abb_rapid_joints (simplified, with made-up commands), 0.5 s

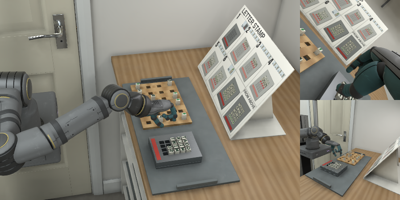R joints 99 92 102 122 76 -47 -157, 506 -138 94, 33 4 -94, 93 12 34, 17, tips 13 19 104, 13 60 106, 6 36 62. Torso joints 533. Base. Camera 231 -1017 913, 19 76 -63, 98 -22 3
MoveAbsJ [98.6,91.7,101.6,122.1,75.7,-46.9,-157.2], v10, fine, tool0;
g_MoveTo 17.0;
Set_thumb [12.9,18.6,104.3];
Set_index [12.8,60.2,105.5];
Set_middle [5.6,36.2,62.1];
Set_torso [533.2];
Set_base [0.0,0.0,0.0];

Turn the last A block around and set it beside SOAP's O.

MoveAbsJ [104.5,96.0,93.0,131.7,54.9,-19.2,-146.9], v150, fine, tool0;
g_MoveTo 17.3;
Set_thumb [13.0,18.4,104.2];
Set_index [12.7,60.0,105.5];
Set_middle [5.5,37.0,61.7];
Set_base [0.2,0.0,0.0];
